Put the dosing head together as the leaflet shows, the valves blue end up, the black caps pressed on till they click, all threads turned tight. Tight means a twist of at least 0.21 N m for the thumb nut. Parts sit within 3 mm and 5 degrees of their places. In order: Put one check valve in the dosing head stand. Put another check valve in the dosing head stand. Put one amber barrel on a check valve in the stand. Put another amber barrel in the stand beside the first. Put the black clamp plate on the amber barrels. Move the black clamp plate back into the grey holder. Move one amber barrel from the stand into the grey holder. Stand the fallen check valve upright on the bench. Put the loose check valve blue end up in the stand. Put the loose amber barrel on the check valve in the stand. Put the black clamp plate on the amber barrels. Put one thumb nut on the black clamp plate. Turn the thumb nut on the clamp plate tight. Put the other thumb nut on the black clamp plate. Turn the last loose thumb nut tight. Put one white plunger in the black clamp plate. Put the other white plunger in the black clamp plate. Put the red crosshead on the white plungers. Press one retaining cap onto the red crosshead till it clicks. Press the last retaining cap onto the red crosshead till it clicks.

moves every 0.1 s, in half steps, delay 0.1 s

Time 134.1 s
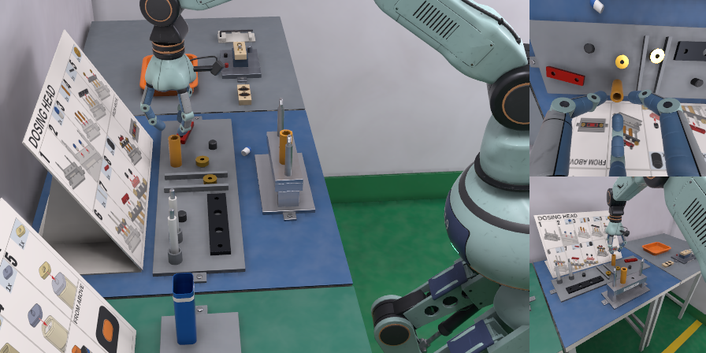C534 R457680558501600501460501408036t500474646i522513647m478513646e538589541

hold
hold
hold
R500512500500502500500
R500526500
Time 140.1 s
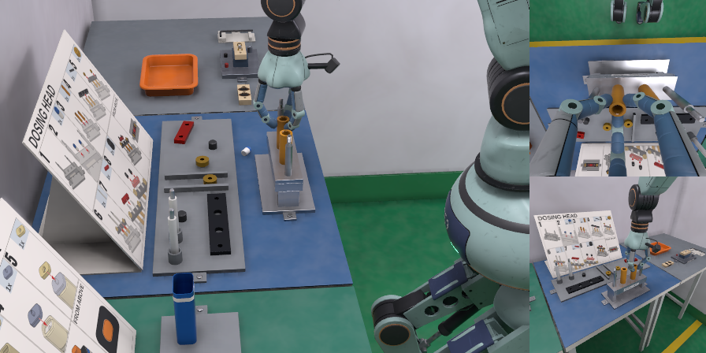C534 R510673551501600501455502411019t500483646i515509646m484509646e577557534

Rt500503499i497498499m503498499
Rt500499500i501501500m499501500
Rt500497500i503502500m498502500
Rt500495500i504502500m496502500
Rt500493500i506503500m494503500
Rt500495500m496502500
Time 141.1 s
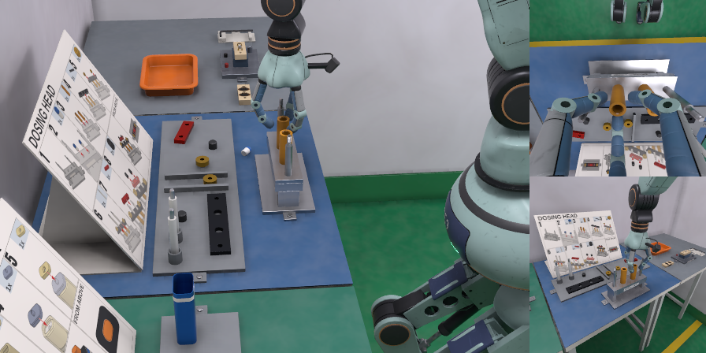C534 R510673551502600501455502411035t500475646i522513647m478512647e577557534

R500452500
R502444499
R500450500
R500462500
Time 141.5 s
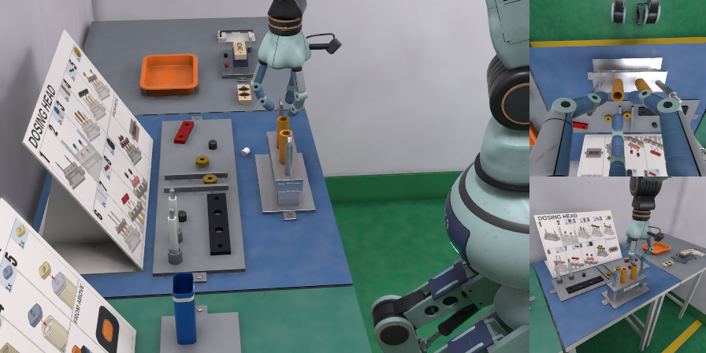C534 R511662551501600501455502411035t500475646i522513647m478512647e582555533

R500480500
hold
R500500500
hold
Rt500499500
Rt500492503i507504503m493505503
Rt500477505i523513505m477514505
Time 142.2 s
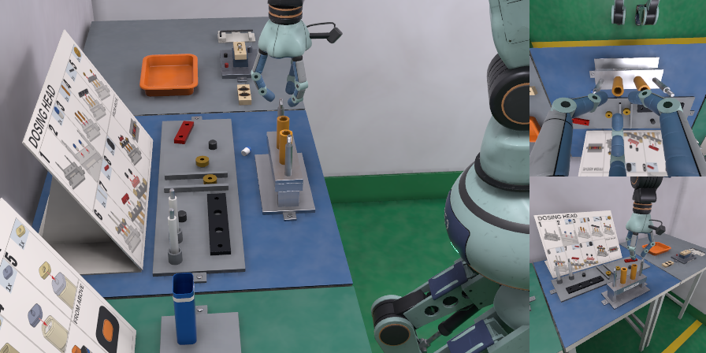C534 R511658551501600501455502411035t500475646i522513647m478512647e584554532

Rt500460503i537522502m462522502
Rt500456498i540523497m460523497
Ri528516495m472516495
Rt500483496
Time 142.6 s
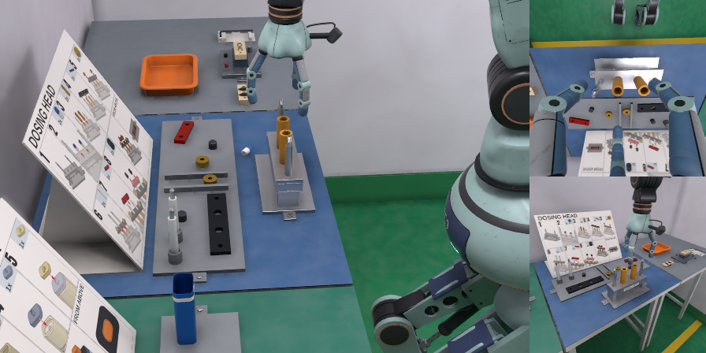C534 R511658551501600501455502411115t500435651i557533651m443533651e584554532

Rt500492497
hold
Rt500499500
Rt500506501i495497500m505497500
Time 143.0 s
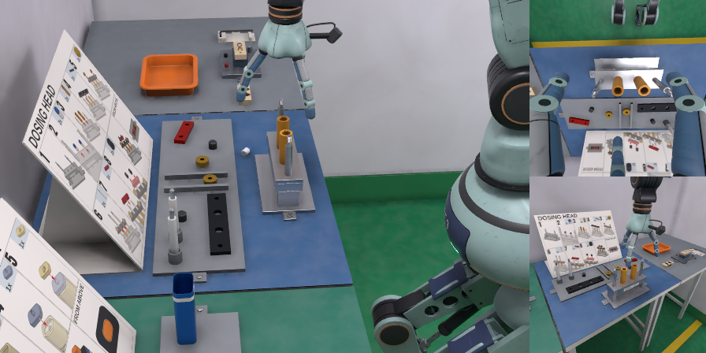C534 R511658551501600501455502411142t500417646i571541647m429541647e584554532

R495494493500504500500t500514501i490494500m510494500
R490488487500510500500t500512500m509494500
R483490479500512500500t500508499i492495499m509495499
R478496472500514500500t500505499i491495499m509495499
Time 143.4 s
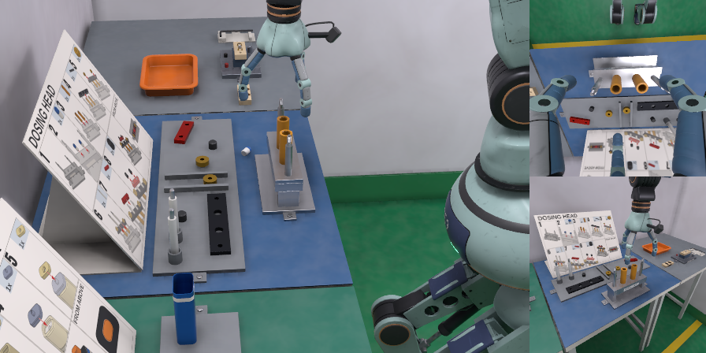C534 R509657549501600501451502413126t500429647i562536647m439535647e584554532

R473502466500518500500t500505500i491495500m509495500
R469508461500520500500t500506500i490494500m510494500
R469512461501520502500t500507500i490494500m511494500
R469514461501520502500t500508500i490494500m510494500
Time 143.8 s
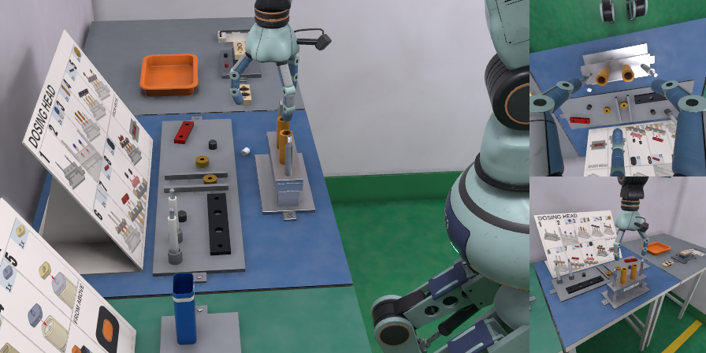C534 R504657542502600502441502420105t500436647i551530647m449529647e580556531

R472514462498520501500t500508500i490494499m510494498
R472516462498520501500t500508500i490494495m510494494
R470520463498520501500t500508500i490494492m509495492
R470522463499520503500t500509500i494497494
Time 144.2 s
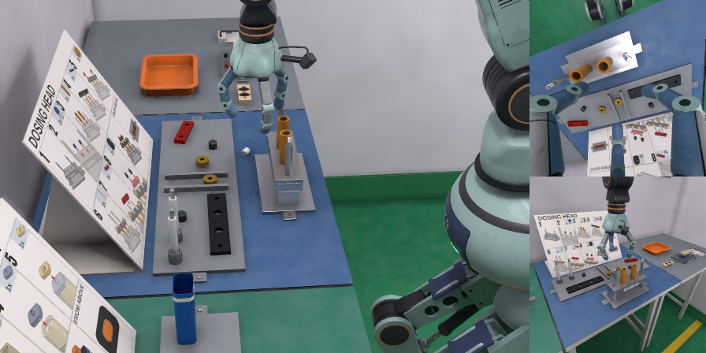C534 R497661533502600502429502430078t500446647i538522645m463521644e574558530

R472522464501520502500t500511495i497499496
R472524464500522500500t500512491i499500498
R472528464498522501500t500503500i496498498m504498498
R473528466499520503500t500500501i500500499m500500499
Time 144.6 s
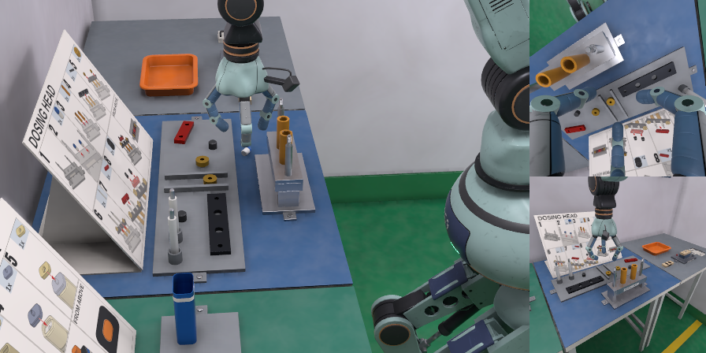C534 R491666525502600502418502442059t500460642i531518638m468518638e567562528

R476530467501520502500t500502498i500499500m501500500
R476532469500520500500t500507496i496497499m504498499
R477534470498520501500t500502497i501501501m499500501
R478536472498520501500t500500498
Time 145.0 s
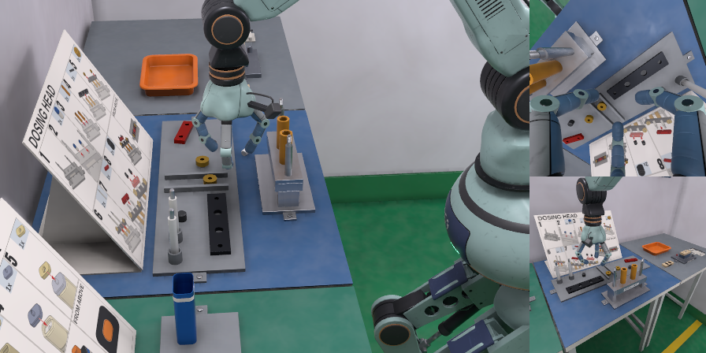C534 R485672518501600502410502456054t500464640i530517637m470517637e560567525

R481540473501522502500t500499498
R481542475501522502500m499501500
R484544481498520501500i501500500
R485544484498520501500
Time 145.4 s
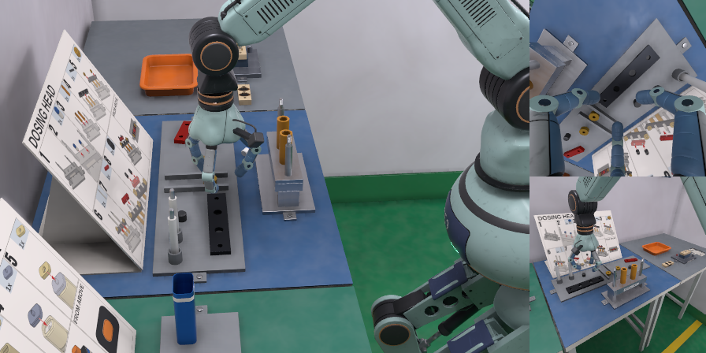C534 R481681512501600502404502471056t500464638i531518638m469518638e553572522

R490540487501518502500
R494536490501514502500
R498530494500512500500
R497524499498510501500
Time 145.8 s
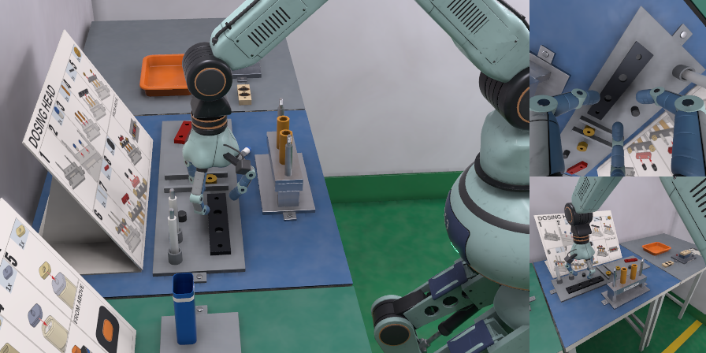C534 R478690509501600502401501484056t500464638i532518638m469518638e548577521

R498520501498508501500
R500516500500506500500
hold
R500502500
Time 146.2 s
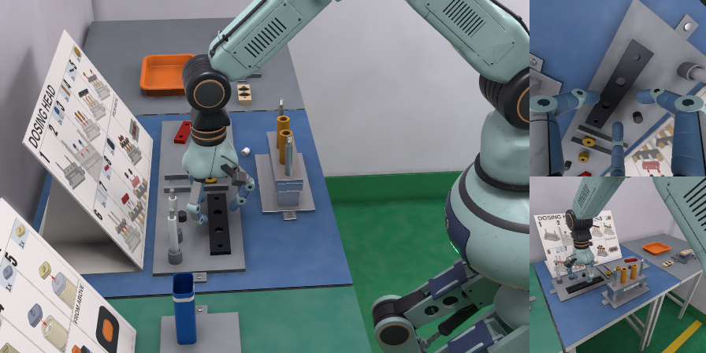C534 R478695509501600501400501491056t500464638i532518638m469518638e546579520

hold
hold
R500512500
R500524500
R502528499498500501500
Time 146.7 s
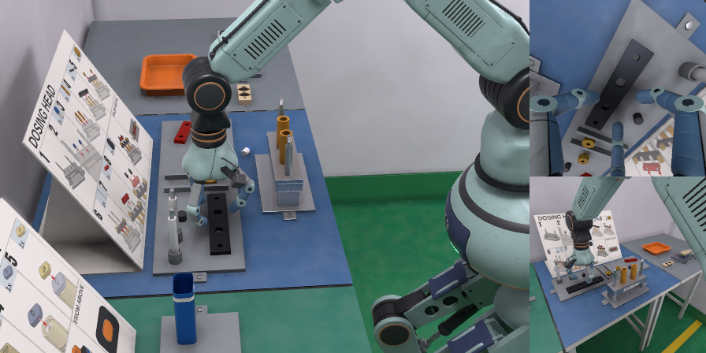C534 R478696508501600501400501491056t500464638i532518638m469518638e545580520

R503526501
R501520502
R498514501
hold
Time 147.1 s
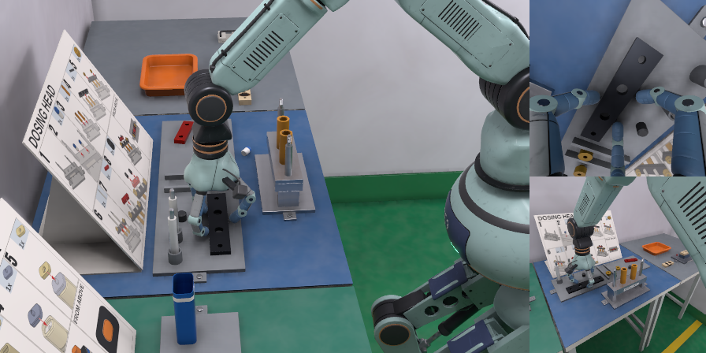C534 R478701509501600500400501491056t500464638i532518638m469518638e543582520

Rt500502498i495497494m505497494
R500506500t500512495i490494495m510494495
R500508500t500504495i496498496m503498496
Rt500499500i498499499m502499499
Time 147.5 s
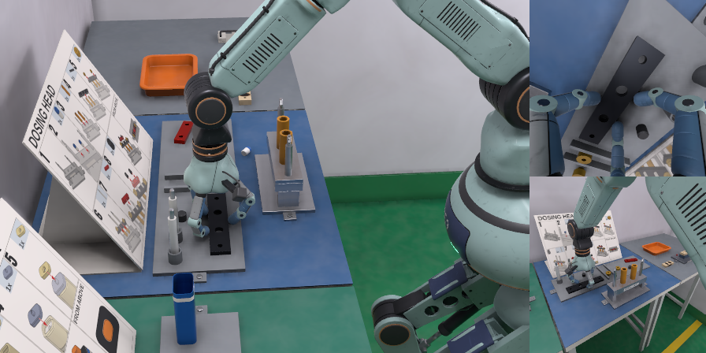C534 R478703509500600500400501491047t500467636i527515634m474516634e543583520

Rt500496502i503501500m505496499
Rm504496500
Rm504496500
Rm505496500
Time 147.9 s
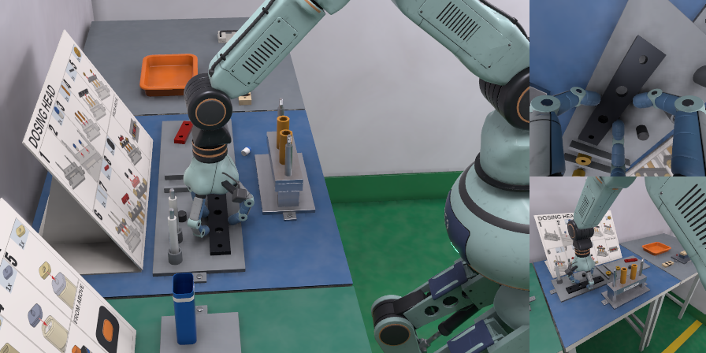C534 R478703509500600500400500491046t500465636i527516633m477514633e542583520

Rt500504498i498499499m502498498
Rt500506497i496497498m503497497
hold
Rt500505497m503496498
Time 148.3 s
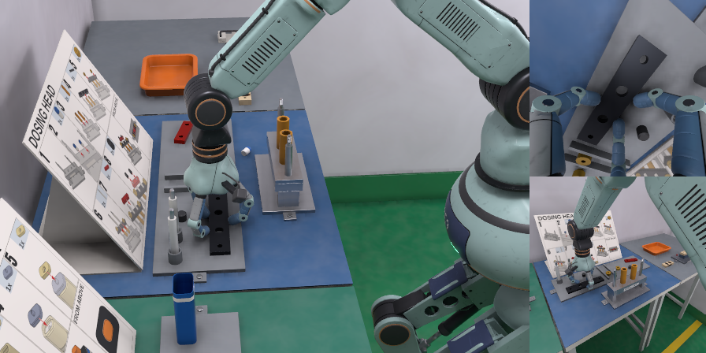C534 R478703509501600500400501491044t500466635i526516633m479514633e542583520

hold
hold
R499492498
R500484500
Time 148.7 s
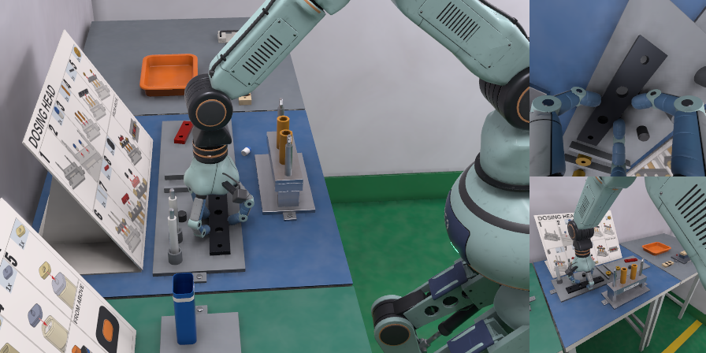C534 R478703509500600500400500491042t500467634i525515632m480514632e542583520

R500476500m501495498
R501466502
R504450505501500502500
R511436511
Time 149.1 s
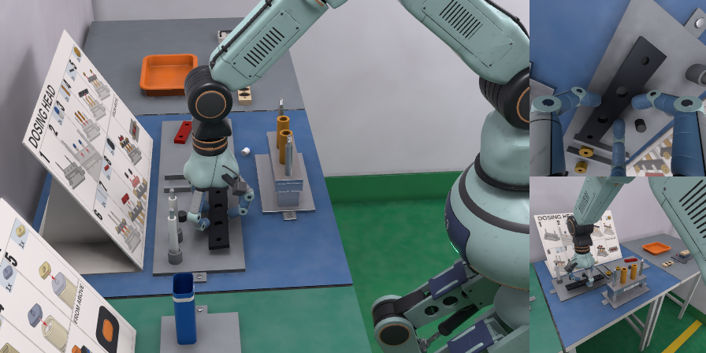C534 R478698509500600500400500491041t500467633i525515632m480514632e545580520

R520422522501500502500
R529412534499500503500
R540412544500500504500
R547420552
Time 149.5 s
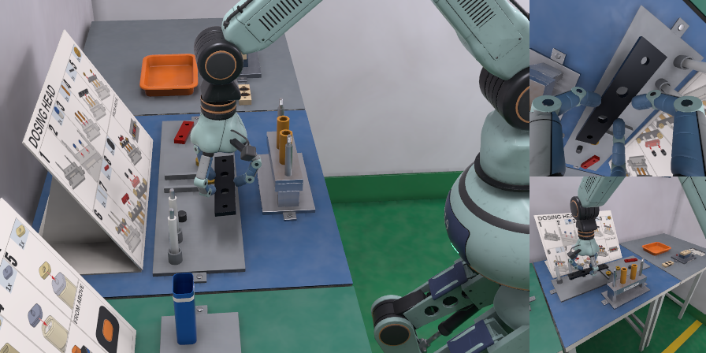C534 R482681513498600500400498491041t500467633i524515632m480514632e555570524

R553428561501500502500
R555436566499500503500
R558446569499500503500
R562458572501500502500
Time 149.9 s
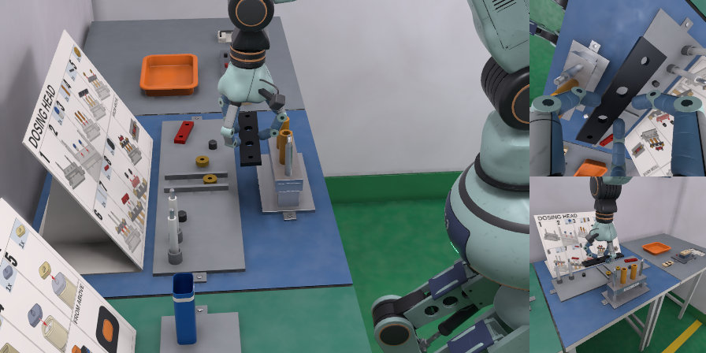C534 R493665526495600499401494491041t500467633i524515632m480514632e572559529

R558474567501498502500
R550490560501498502500
R534508542
R521520524
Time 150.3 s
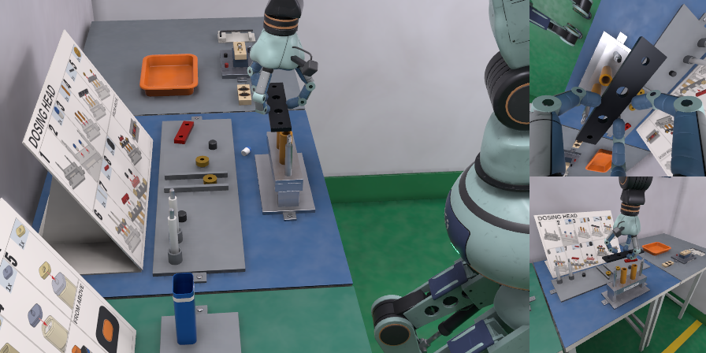C534 R506659541492600499401492490041t500467633i524515632m480514632e586554531

R509524511502500499500
R502518504
R500508500
hold
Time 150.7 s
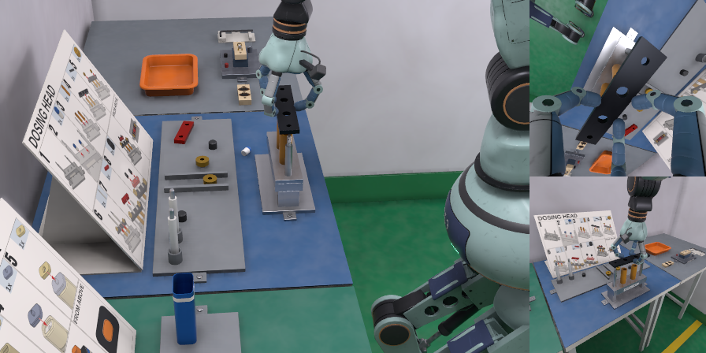C534 R508663544492600499401492490041t500467633i524515632m480514632e586554531

R500500500
hold
hold
R501502497500498504500
R501506497500496506500
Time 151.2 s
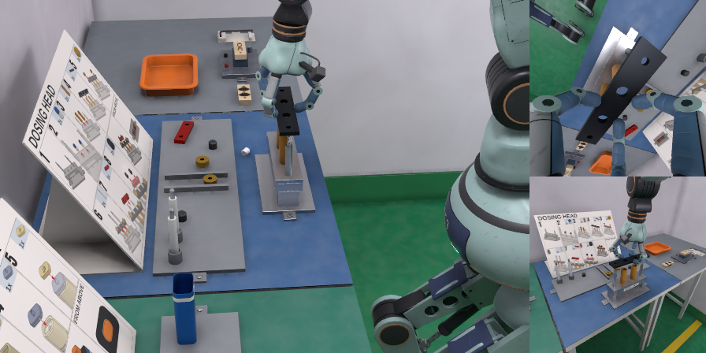C534 R508664544492600499401492490041t500467633i524515632m480514632e585554531

R500506500
R500506500
R500506500498500501500
R500506500
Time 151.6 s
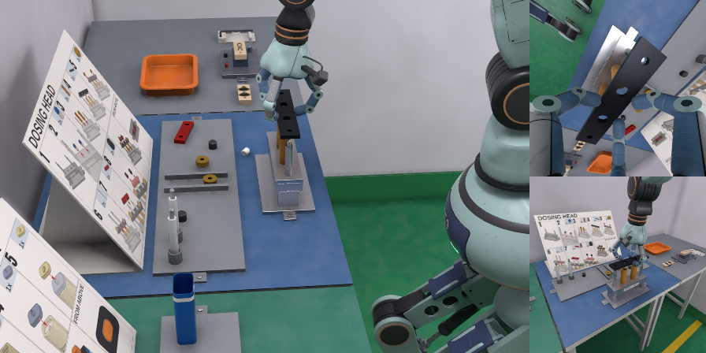C534 R508665544489599499401489488041t500467633i524515632m480514632e586554531

R500510500
R500512500
R500516500
R500518500
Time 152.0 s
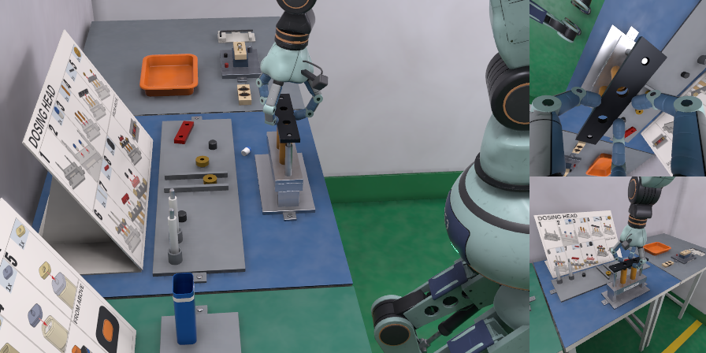C534 R508668544489599499401489488041t500467633i524515632m480514632e585554532

R500516500
R500512500
hold
hold
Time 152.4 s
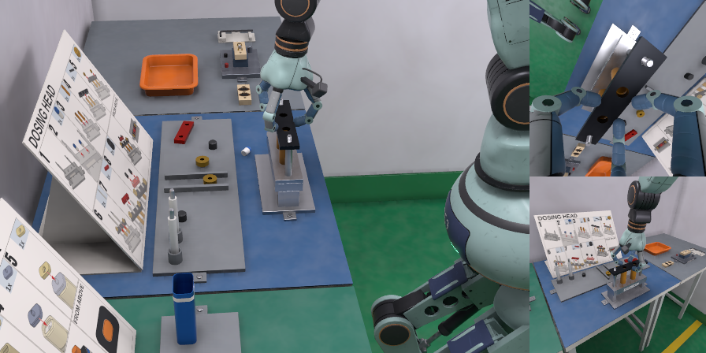C534 R508671544489599499401489488041t500467633i524515632m480514632e583555532

hold
R500500500t500502499m501497499
Rt500499500i500499500m501500500
Rt500498503i502501500m498501500
Rt500496506i504502503m496502500
Rt500492508i507504506m489506506
Rt500497504i506503506m490505506
Rm493503505
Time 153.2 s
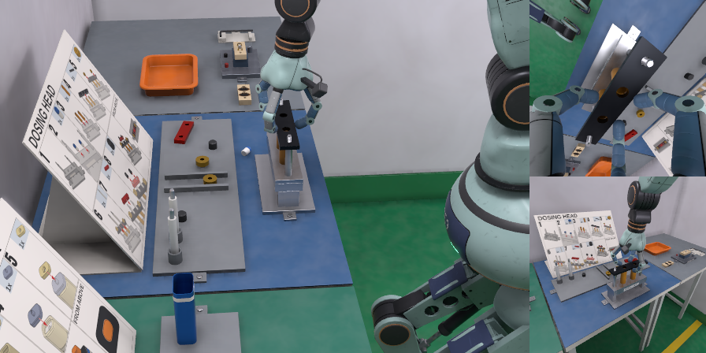C534 R508671544489599499401489488051t500461639i528517635m476516634e583555532

Rt500503498
Rt500501499
Rt500502498i500499500
R500494500t500501499
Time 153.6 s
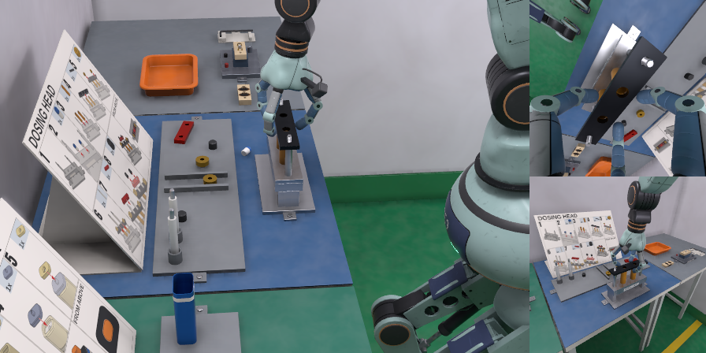C534 R508671544489599499401489488059t500462640i532519639m469519639e583555532

R500480500
R500466500
R500454500
R500452500
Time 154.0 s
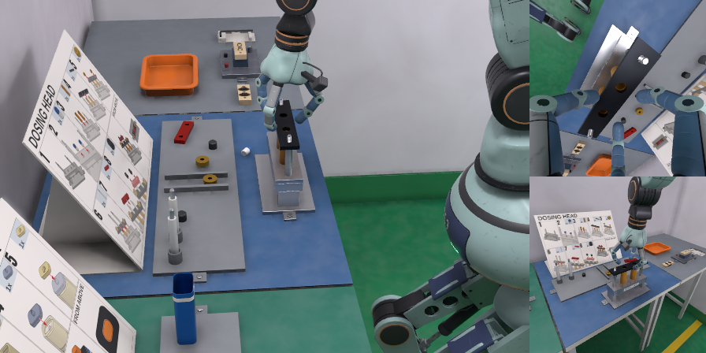C534 R508667544489599499401489488058t500463639i532518639m469519639e585554532

R500462500
R498474501
R500490500
hold
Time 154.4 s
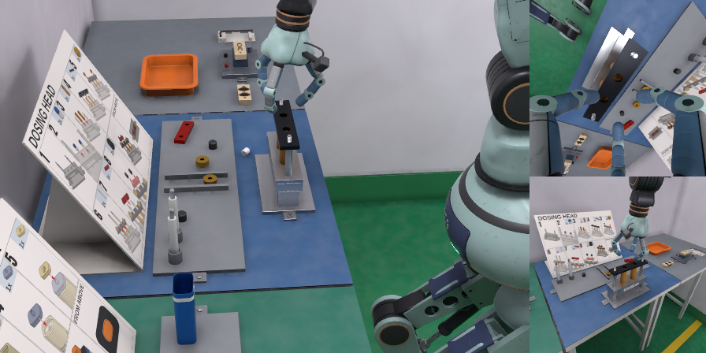C534 R508658544489599499401489488058t500463639i532518639m469519639e590553531

hold
Rt500498501i502501501m498500501
Rt500487506i510506506m489505506
Rt500471510i520512509m479511509
Rt500463506i533519506m467519506
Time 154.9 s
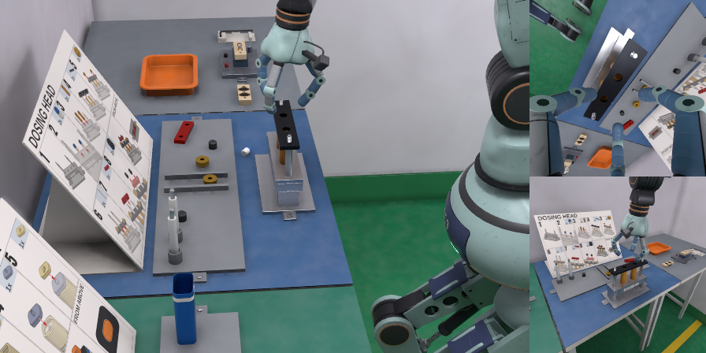C534 R508658544489599499401489488073t500455643i538522643m462522643e590553531

Ri525514503m476514503
Ri518510498m482510498
Rt500493499i508504499
Rm496503499
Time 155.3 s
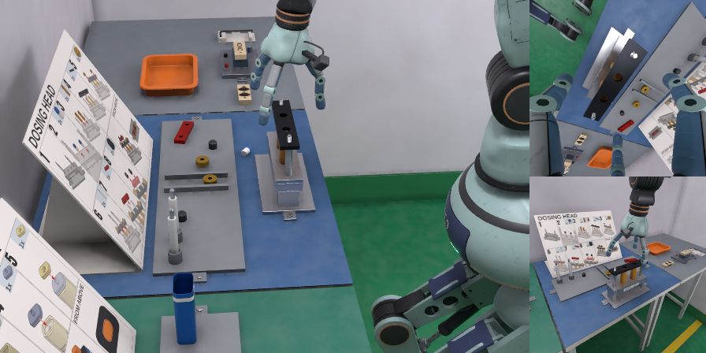C534 R508658544489599499401489488141t500422647i569539647m432539647e590553531

Ri501501500
Rt500499500
Rt500512500i489494500m511494500
R500502500501500497500
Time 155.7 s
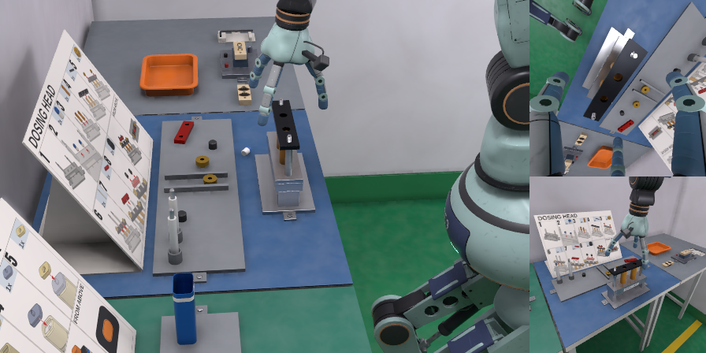C534 R508658544489599499401489488142t500419647i570541647m430541647e590553531

Rt500510499i491495499m509494499
R499504498501502497500t500506499i492495499m509494499
R500504500t500506500i491495500m510494500
R498504501498502496500t500506500i490494500m511494500
